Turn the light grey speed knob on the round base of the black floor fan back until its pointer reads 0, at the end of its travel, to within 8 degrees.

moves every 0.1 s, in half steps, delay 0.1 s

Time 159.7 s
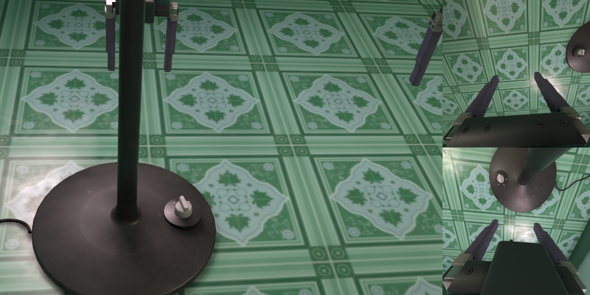C542 R485645449500600500401500485080e507586500 L604627435500600500401500485080e659573443

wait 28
R502502498500504500460
R506506496500510500500
R512512494500520500500
R516516491500530500500
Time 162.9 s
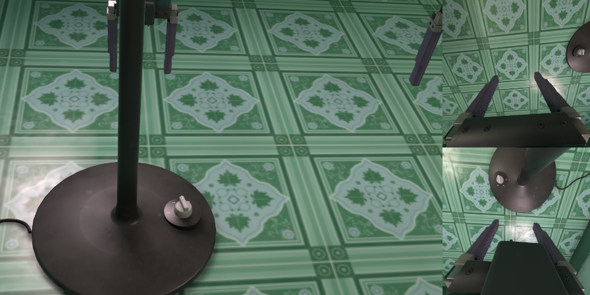C542 R485646448500600500401500490072e507587500 L604627435500600500401500485080e659573443

R522520489498540500500
R524524487498548500500
R527530483498556498500
R527532481500562498500
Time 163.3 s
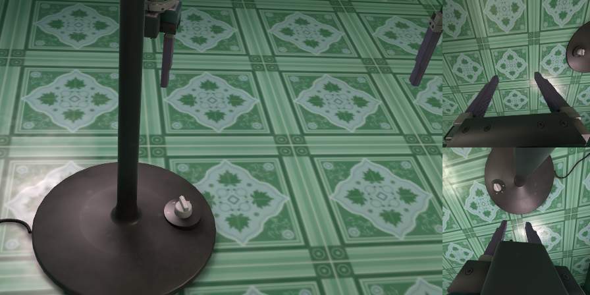C542 R490651446500600499403500525040e512593497 L604627435500600500401500485080e659573443

R529536479500570498500
R531538479498574500500
R531542477498578500500
R531544477498582500500
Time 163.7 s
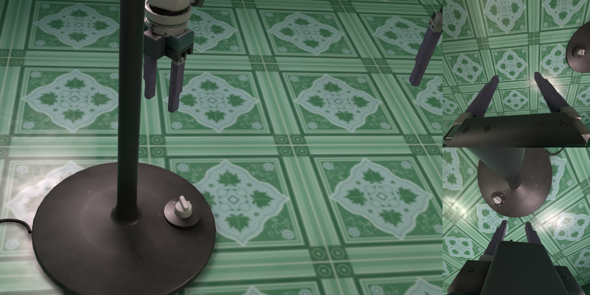C542 R497659441500600498428501569040e520600493 L604627435500600500401500485080e659573443

R529546475498584498500
R527546475498584498500
R525546475498586498500
R525546475498586500500
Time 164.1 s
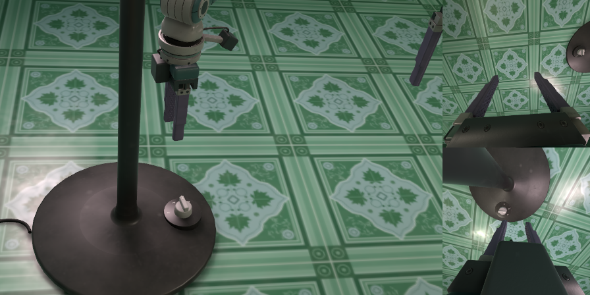C542 R502668437500600497472503596040e527605488 L604627435500600500401500485080e659573443

R523546475498586500500
R519544475498584500500
R515544477498582500500
R513542478498578500500
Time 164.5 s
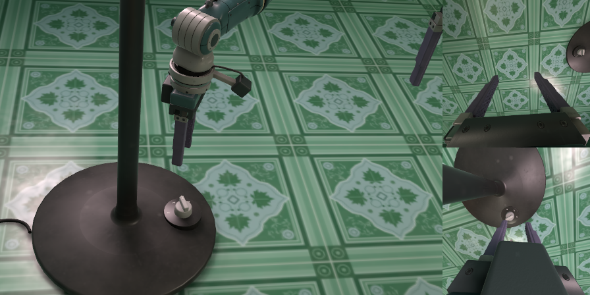C542 R506677432499600497532504595040e537609480 L604627435500600500401500485080e659573443

R511540480498570500500
R509536482498566500500
R507534484500560500500
R506530486500554500500
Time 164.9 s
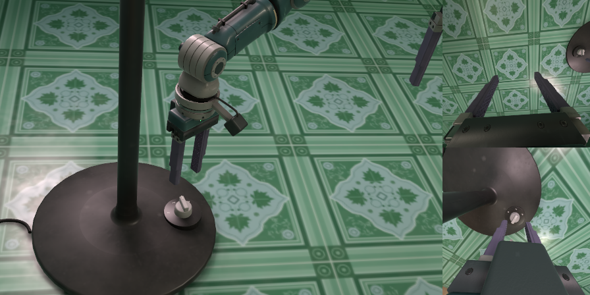C542 R508685427498600497573504568040e543609471 L604627435500600500401500485080e659573443

R504524486498544500500
R504520490498536500500
R502514494498524500500
R500508496500516500500
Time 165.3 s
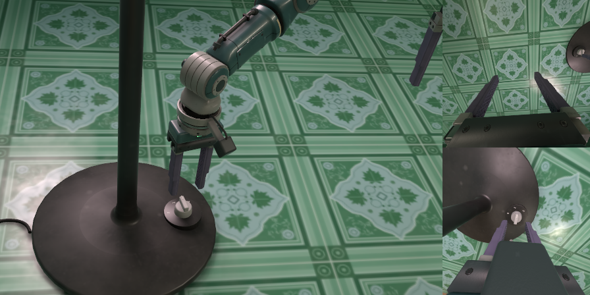C542 R509690425497600497590504543040e544607466 L604627435500600500401500485080e659573443

hold
hold
hold
hold
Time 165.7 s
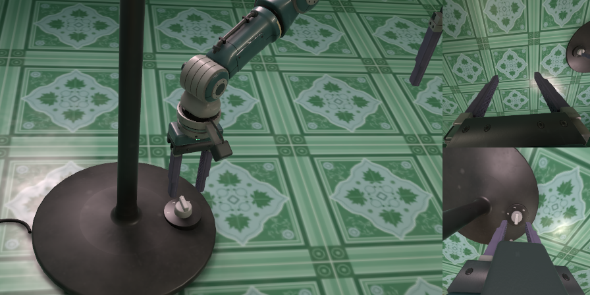C542 R509691425497600497592504539040e544607464 L604627435500600500401500485080e659573443

hold
hold
hold
hold
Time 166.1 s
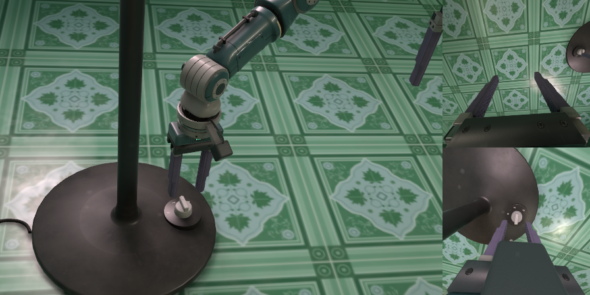C542 R509691425497600497592504539040e544607464 L604627435500600500401500485080e659573443

hold
hold
hold
R500502500500500500483
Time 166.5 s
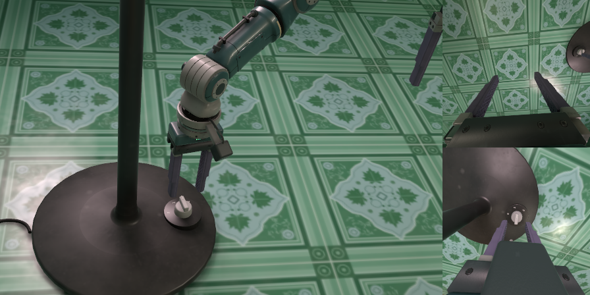C542 R509691425497600497592504539040e544607464 L604627435500600500401500485080e659573443

R500506500
R500510500
R498518498
R498524498
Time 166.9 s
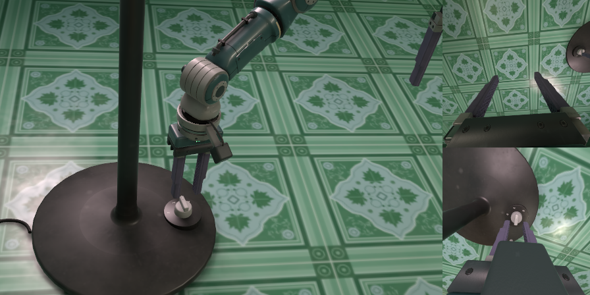C542 R509692425497600497592504539024e543607464 L604627435500600500401500485080e659573443

R498528498
R498528500
R498522500
R500516500
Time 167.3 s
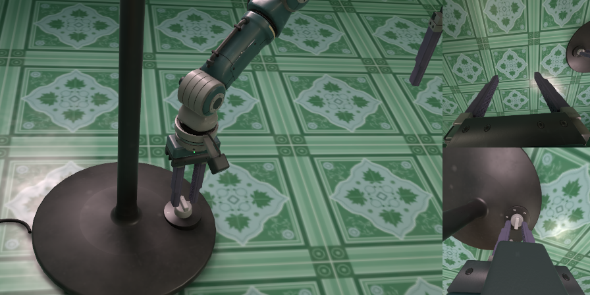C542 R509698424497600497592504539023e539605461 L604627435500600500401500485080e659573443

R500508500
R500504500
hold
R500500500500500500484
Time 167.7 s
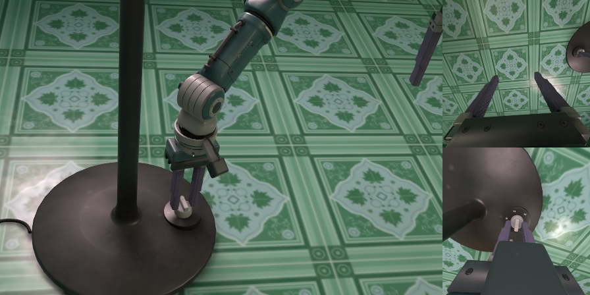C542 R509700424497600497592504539023e537603459 L604627435500600500401500485080e659573443

hold
hold
hold
hold
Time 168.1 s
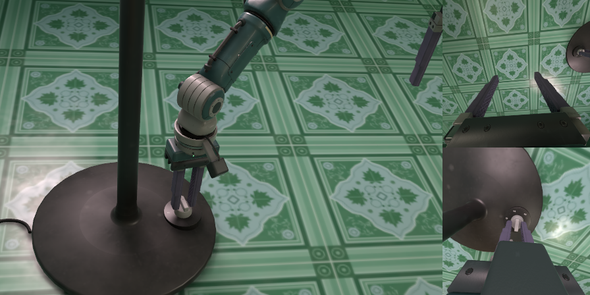C542 R509700424497600497592504539015e537603459 L604627435500600500401500485080e659573443

hold
hold
hold
R498500498500494502497
